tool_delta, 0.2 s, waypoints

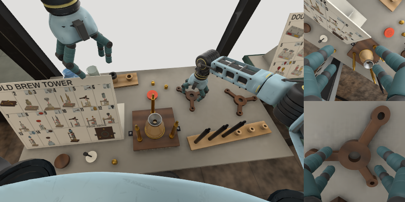R 215 586 408, 0 100 0, 81 0 -59, 70, tips 19 -43 131, 19 43 131, -19 43 132, -19 -43 131. L -163 259 281, 0 100 0, 72 0 70, 65, tips 18 41 131, 19 -40 131, -19 -40 131, -19 40 131. Base. Camera 618, 0 85 52, 100 0 0

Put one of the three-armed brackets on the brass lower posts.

R500500513499500500492t500505500i500495500m500496500r500505500 L501500500500501501501t500500500i500500500m500500500r500501500 B500500500
